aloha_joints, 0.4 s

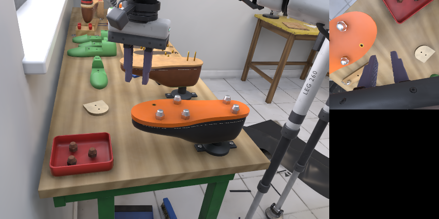R joints -18 110 89 84 71 93 -114, 747 -241 163, 1 0 -100, 73 -68 0, 25. Torso joints 590. Camera 998 189 395, -52 -67 -53, -82 56 10
[-0.323, 1.918, 1.547, 1.471, 1.239, 1.627, -1.986, 0.23, 0.590]

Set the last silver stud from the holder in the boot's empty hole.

[-0.460, 1.943, 1.439, 1.850, 1.177, 1.588, -2.019, 0.23, 0.590]
